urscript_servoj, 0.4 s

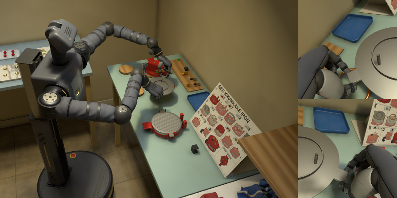R joints 80 -5 -87 85 41 -84 102, 528 187 106, 3 26 -97, 99 -11 0, 9, tips 15 30 124, 15 64 125, 6 45 63, -10 43 56, -22 42 51. L joints 86 79 -91 95 97 -46 11, 552 402 107, -3 -26 -97, -99 11 1, 10, tips 15 -29 124, 15 -63 125, 7 -45 63, -10 -42 56, -22 -42 51. Torso joints 690. Base. Camera 628 -1196 1295, -8 75 -66, 99 14 4
servoj([1.4002, -0.0879, -1.5100, 1.4814, 0.7202, -1.4693, 1.7763]) # right
rq_move(230) # right
set_thumb([0.015, 0.030, 0.124]) # right
set_index([0.015, 0.064, 0.125]) # right
set_middle([0.006, 0.045, 0.063]) # right
set_ring([-0.010, 0.043, 0.056]) # right
set_little([-0.022, 0.042, 0.051]) # right
servoj([1.4930, 1.3761, -1.5958, 1.6574, 1.6893, -0.7972, 0.1986]) # left
rq_move(228) # left
set_thumb([0.015, -0.029, 0.124]) # left
set_index([0.015, -0.063, 0.125]) # left
set_middle([0.007, -0.045, 0.063]) # left
set_ring([-0.010, -0.042, 0.056]) # left
set_little([-0.022, -0.042, 0.051]) # left
set_torso([0.690])
set_base([0.000, 0.000, 0.0000])

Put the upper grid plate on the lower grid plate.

servoj([1.4009, -0.0917, -1.5099, 1.4802, 0.7198, -1.4716, 1.7772]) # right
rq_move(255) # right
set_thumb([0.020, 0.069, 0.105]) # right
set_index([0.023, 0.024, 0.104]) # right
set_middle([0.006, 0.044, 0.063]) # right
set_little([-0.021, 0.041, 0.052]) # right
servoj([1.4919, 1.3818, -1.5944, 1.6574, 1.6939, -0.7955, 0.1916]) # left
rq_move(255) # left
set_thumb([0.020, -0.069, 0.105]) # left
set_index([0.023, -0.026, 0.104]) # left
set_ring([-0.010, -0.042, 0.057]) # left
set_little([-0.021, -0.042, 0.051]) # left
set_base([0.000, 0.000, -0.1401])
